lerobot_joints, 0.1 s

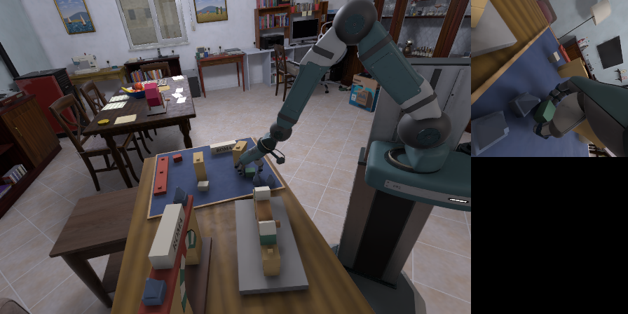R joints 82 33 124 -17 -27, 127 -512 33, -26 -15 -95, 49 -87 1, 52, tips 15 13 124, 21 80 125, 4 80 125. Torso joints 636. Base. Camera 798 -143 589, -71 -46 -53, -49 87 -9
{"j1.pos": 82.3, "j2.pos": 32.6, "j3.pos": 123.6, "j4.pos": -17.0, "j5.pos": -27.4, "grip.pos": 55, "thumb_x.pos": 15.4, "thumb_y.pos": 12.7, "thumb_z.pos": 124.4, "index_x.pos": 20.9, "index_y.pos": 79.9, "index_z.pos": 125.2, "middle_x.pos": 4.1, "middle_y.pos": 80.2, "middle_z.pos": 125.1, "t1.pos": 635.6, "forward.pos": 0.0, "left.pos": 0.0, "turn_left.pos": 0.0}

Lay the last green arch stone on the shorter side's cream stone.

{"j1.pos": 82.3, "j2.pos": 32.6, "j3.pos": 123.6, "j4.pos": -17.0, "j5.pos": -27.4, "grip.pos": 46, "thumb_x.pos": 15.4, "thumb_y.pos": 17.2, "thumb_z.pos": 124.3, "index_x.pos": 20.9, "index_y.pos": 75.0, "index_z.pos": 125.2, "middle_x.pos": 4.1, "middle_y.pos": 75.3, "middle_z.pos": 125.1, "t1.pos": 635.6, "forward.pos": 0.0, "left.pos": 0.0, "turn_left.pos": 0.0}
